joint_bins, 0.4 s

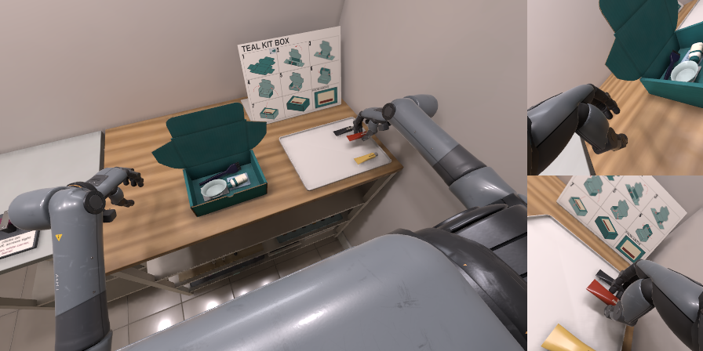R joints -5 58 4 87 65 -49 -10, 513 -573 913, 2 0 -100, 100 2 2, 20, tips 17 26 124, 25 64 124, 6 61 125, -13 41 59. L joints -3 13 -6 123 24 -73 -12, 522 212 962, 14 -5 -99, -89 43 -15, 40, tips 17 -19 123, 26 -75 125, 6 -75 124, -15 -75 121. Torso joints 756. Base. Camera 116 -26 1497, 51 -20 -84, -36 -93 0

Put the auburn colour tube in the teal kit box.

122 135 137 143 134 118 131 14 128 128 128 128 128 128 128 128 128 128 128 128 128 128 128 128 128 128 128 106 128 128 128 128 128 128 128 128 128 128 128 128 128 128 128 128
